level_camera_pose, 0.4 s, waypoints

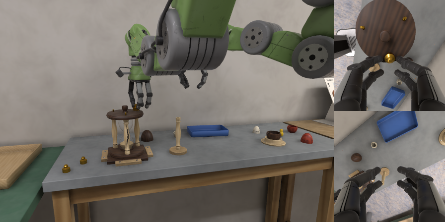R 109 73 919, 0 100 0, 96 0 -29, 37, tips 18 -27 147, 18 26 147, -18 26 147, -18 -26 147. L -106 142 844, 0 100 0, -52 0 86, 28, tips 18 22 147, 18 -22 146, -18 -21 146, -18 21 146. Base. Camera 334, 0 20 98, 100 1 0
R527518480500600500596500471037t500500500i500500500m500500500r500500500 L474536461500600500448500586028t500500500i500500500m500500500r500500500 B500500500

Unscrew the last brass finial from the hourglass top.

L474536457500600500530500595015t500494499i500509500m500504500r500497500
